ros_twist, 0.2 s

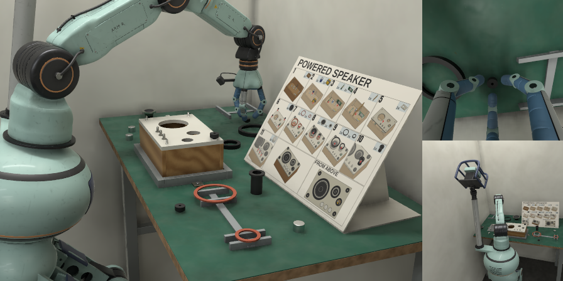R 578 226 26, 0 0 -100, 64 77 0, 35, tips 0 -26 147, 22 13 146, -22 13 146. Base. Camera -87 -1248 481, 33 89 -32, 94 -34 0

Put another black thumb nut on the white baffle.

twist: {linear: {x: 0.000, y: 0.000, z: -0.042}, angular: {x: 0.00, y: 0.00, z: 0.00}}
gripper: {position: 0.035}
thumb: {thumb_x: 0.000, thumb_y: 0.000, thumb_z: 0.000}
index: {index_x: 0.000, index_y: 0.000, index_z: 0.000}
middle: {middle_x: 0.000, middle_y: 0.000, middle_z: 0.000}
cmd_vel: {linear: {x: 0.000, y: 0.000}, angular: {z: 0.00}}
